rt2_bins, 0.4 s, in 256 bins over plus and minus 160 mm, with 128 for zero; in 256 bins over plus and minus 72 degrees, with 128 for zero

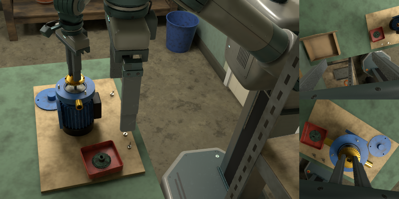R 699 -1 1073, 0 0 -100, 45 -89 0, 21. L 621 453 1373, 0 0 -100, 0 -100 0, 128. Camera 698 886 1761, -21 -72 -66, -97 20 9

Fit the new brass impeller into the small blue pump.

0 128 127 127 128 128 128 255 128 128 128 128 128 128 0
